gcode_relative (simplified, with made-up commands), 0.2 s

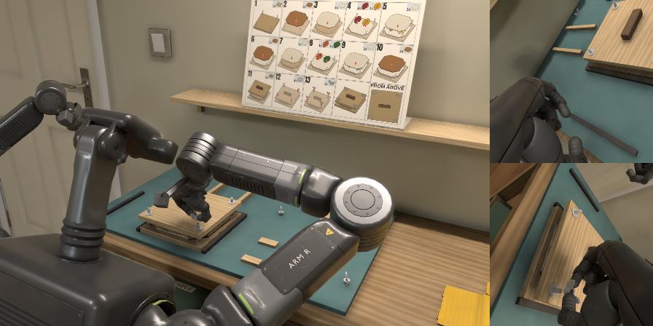R 459 3 83, 36 -17 -92, 26 96 -8, 2, tips 18 34 107, 19 57 107, 6 44 67, -10 42 60, -21 40 54. L 495 309 130, 0 0 -100, -82 57 0, 16, tips 17 -25 107, 17 -68 108, 6 -44 74, -10 -40 66, -21 -39 59. Base. Camera -238 -512 578, 80 46 -39, 49 -87 -1

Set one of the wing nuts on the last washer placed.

T1 G91 G1 X-0.2 Y-0.3 Z-5.0 A0.0 B0.2 C-0.2 S0.0
T2 G91 G1 X0.0 Y-0.4 Z0.1
